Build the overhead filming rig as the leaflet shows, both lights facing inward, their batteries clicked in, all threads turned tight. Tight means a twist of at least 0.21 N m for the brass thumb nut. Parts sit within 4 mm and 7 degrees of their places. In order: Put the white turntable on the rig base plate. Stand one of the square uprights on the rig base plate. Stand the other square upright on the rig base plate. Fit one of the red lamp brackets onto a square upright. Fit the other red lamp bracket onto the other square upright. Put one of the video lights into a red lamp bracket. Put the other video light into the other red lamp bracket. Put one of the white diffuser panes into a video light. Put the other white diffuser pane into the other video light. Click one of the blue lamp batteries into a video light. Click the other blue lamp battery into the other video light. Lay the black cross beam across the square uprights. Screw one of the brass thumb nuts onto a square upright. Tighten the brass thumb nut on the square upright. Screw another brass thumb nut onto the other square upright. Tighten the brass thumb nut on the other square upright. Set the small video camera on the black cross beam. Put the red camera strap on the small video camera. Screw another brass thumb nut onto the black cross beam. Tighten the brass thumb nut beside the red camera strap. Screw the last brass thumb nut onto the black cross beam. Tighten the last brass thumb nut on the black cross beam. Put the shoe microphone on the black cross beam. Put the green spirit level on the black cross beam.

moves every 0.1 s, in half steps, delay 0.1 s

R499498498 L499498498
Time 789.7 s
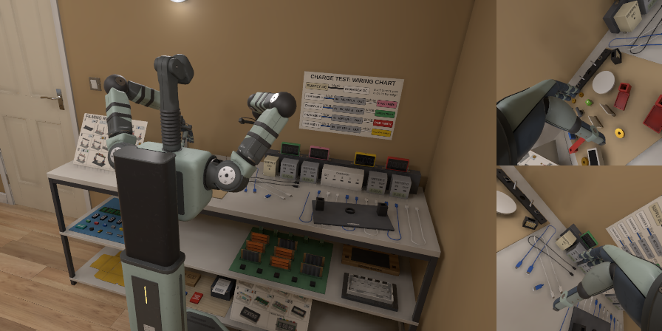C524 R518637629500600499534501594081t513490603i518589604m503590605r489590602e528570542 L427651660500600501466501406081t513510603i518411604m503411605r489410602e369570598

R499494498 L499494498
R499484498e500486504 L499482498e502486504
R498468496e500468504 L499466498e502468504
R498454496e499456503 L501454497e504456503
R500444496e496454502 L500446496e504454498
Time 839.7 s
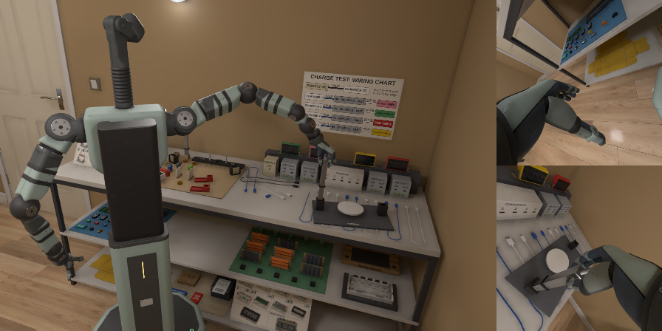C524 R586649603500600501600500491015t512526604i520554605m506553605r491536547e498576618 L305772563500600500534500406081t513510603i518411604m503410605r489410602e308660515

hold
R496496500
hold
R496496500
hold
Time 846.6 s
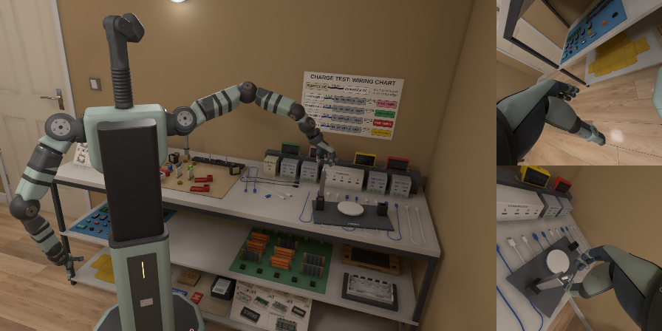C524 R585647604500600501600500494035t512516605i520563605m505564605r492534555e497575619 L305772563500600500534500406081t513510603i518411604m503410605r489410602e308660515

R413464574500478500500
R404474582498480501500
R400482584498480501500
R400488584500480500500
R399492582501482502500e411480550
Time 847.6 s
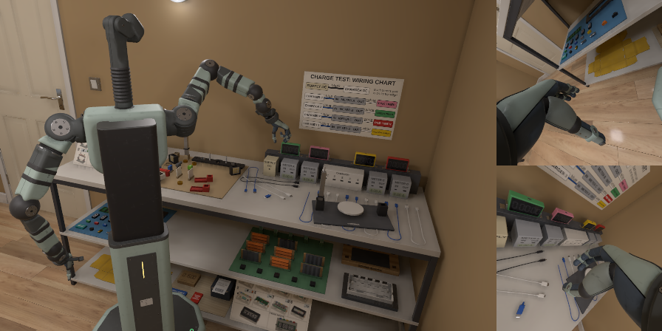C524 R537637646500600501596499528035t512516605i520564605m505564605r492534555e453558644 L305772563500600500534500406081t513510603i518411604m503410605r489410602e308660515

R398500580501482502500e403506515
R398500580501482502500e405512510
R398500580500480500500
R400500579500480500500
R400498579500480500500
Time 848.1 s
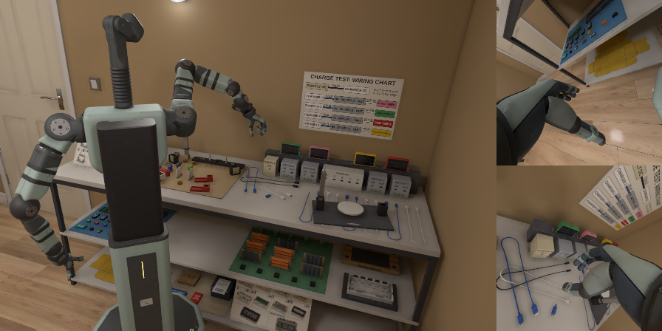C524 R510638668500600500590500544035t512516605i520564605m505564605r492534555e427560648 L305772563500600500534500406081t513510603i518411604m503410605r489410602e308660515

R400498579501480502500
R397500578501480502500e428518486
R399500577500480500500
R399498577500480500500
R397498578500478500500
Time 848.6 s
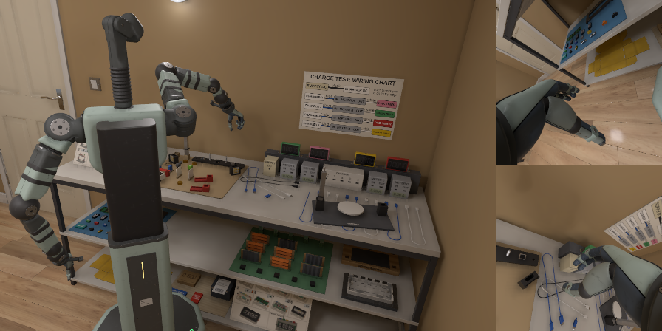C524 R480638691500600500579500561035t512516605i520564605m505564605r492534555e404564643 L305772563500600500534500406081t513510603i518411604m503410605r489410602e309660515

R397498574500476500500
R397498574500476500500e466518489
R397496574501476502500e474520494
R395498575501474502500
R397498574500472500500
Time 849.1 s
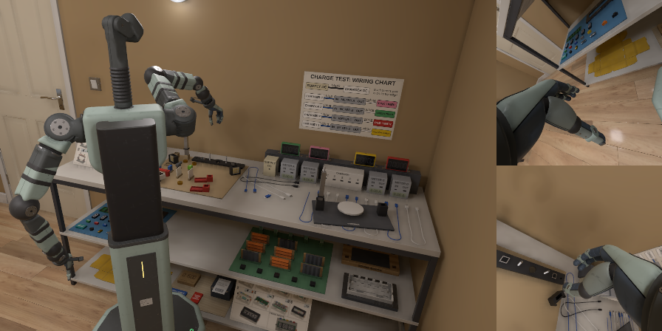C524 R455638710500600500566500575035t512516605i520564605m505564605r492534555e397568640 L305772563500600500534500406081t513510603i518411604m503410605r489410602e309660515

R396500572500472500500
R395504570501470502500
R397512569501470502500
R403526568500470500500
R414538560500474500500
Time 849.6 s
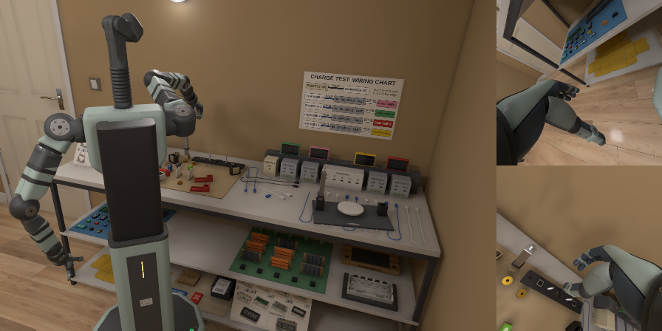C524 R426639730500600499544501590035t512516605i520564605m505564605r492534555e397572643 L305772563500600500534500406081t513510603i518411604m503410605r489410602e309660515

R437544547503482501500
R460544531
R479538516
R492530507
R499516503
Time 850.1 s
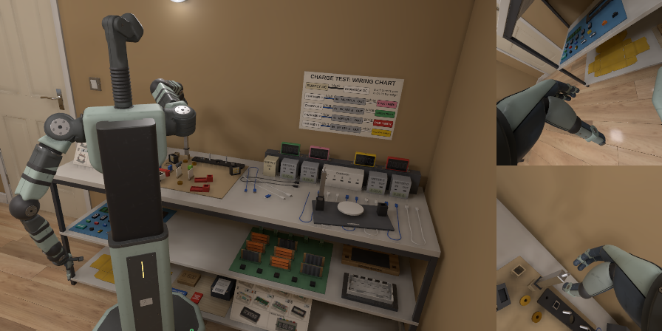C524 R411650741500600500532500595035t512516605i520564605m505564605r492534555e401582649 L305772563500600500534500406081t513510603i518411604m503410605r489410602e309660515

hold
hold
R501498497
hold
hold
R505498497
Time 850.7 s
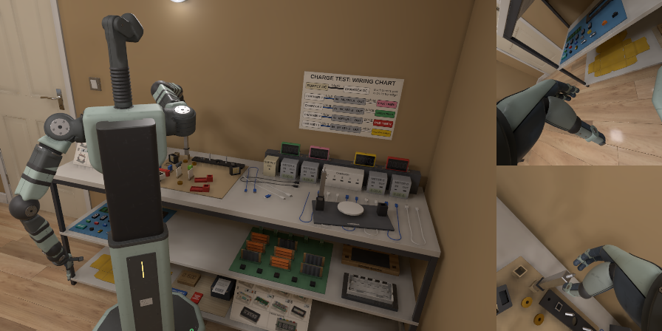C524 R411652742500600500532500595035t512516605i520564605m505564605r492534555e401584650 L305772563500600500534500406081t513510603i518411604m503410605r489410602e309660515

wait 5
R503500498
hold
hold
hold
R504514500
R505530502499498498500
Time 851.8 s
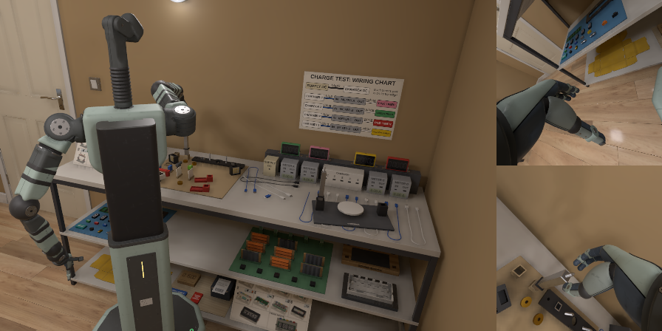C524 R411652742500600500532500595035t512516605i520564605m505564605r492534555e401584649 L305772563500600500534500406081t513510603i518411604m503410605r489410602e309660515

R505540502
R504540500
R503536498
R503528496
R503514498
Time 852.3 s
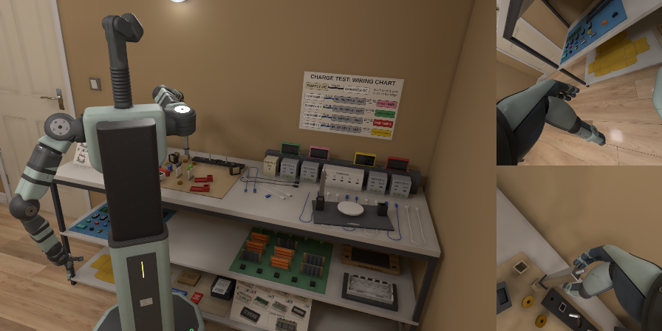C524 R412662742501600499531500595035t512516605i520564605m505564605r492534555e402590651 L305772563500600500534500406081t513510603i518411604m503410605r489410602e309660515

hold
hold
hold
Rt500505500i500497500m500496500
Rt500508500i500494500m500493500
Rt500511500i500491500m500490500
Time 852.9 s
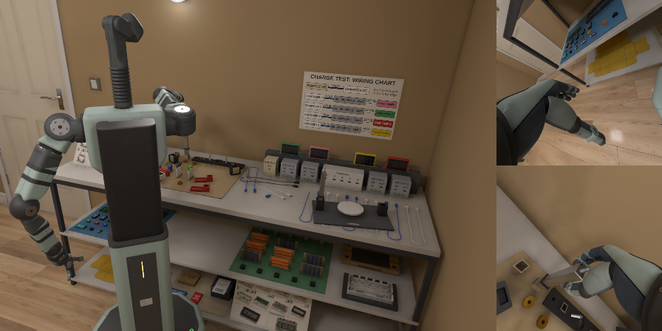C524 R412664742501600500531500595031t513518605i520562605m505562605r492534555e402591651 L305772563500600500534500406081t513510603i518411604m503410605r489410602e309660515

Rt500505500i500489500m500490500
Rt500504500i500496500m500495500
Rt500502499i499500500m500499499
R501500497t501509497i499500499m500498498
Rt501513496i499496499m499495498r500500498
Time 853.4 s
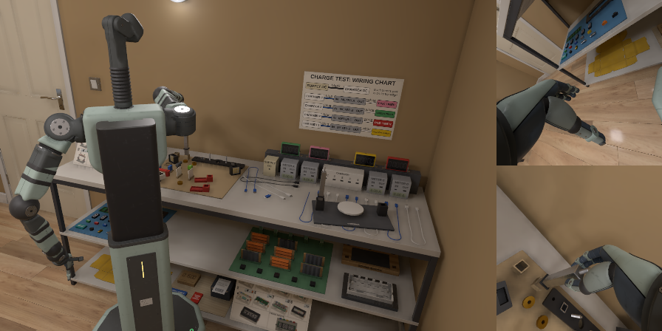C524 R412664742501600500531500595018t513524605i520555605m506554605r492534555e402591651 L305772563500600500534500406081t513510603i518411604m503410605r489410602e309660515

Rt501515495i500493498m499493497
Rr500500497
Rt501513496i499493498
Rr500500498
Rr500500498
hold
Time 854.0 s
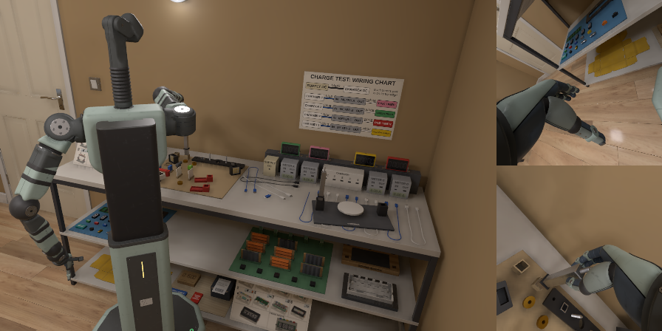C524 R412664742501600500531500595015t513526604i519554605m505554605r492534551e402591651 L305772563500600500534500406081t513510603i518411604m503410605r489410602e309660515

Rr500500498
R501488497
R501470497e500494500
R501452497r500501498
R503444496
R503432496
